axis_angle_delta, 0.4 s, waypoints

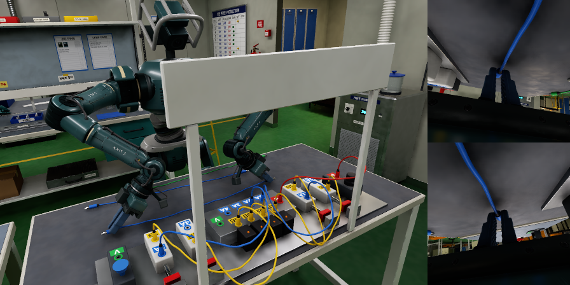R 443 -364 26, 0 -68 -73, 100 -1 1, 10. L 446 193 26, 1 69 -73, -100 1 0, 10. Base. Camera 1161 -384 530, -83 42 -36, 46 89 -4

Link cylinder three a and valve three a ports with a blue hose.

right position: 0.9 6.4 9.7; rotation: 0.64 -0.54 -0.55 27.9; gripper: 0.0
left position: 1.1 4.6 9.8; rotation: -0.70 -0.49 0.52 26.8; gripper: 0.0
base: 0.0 0.0 0.0
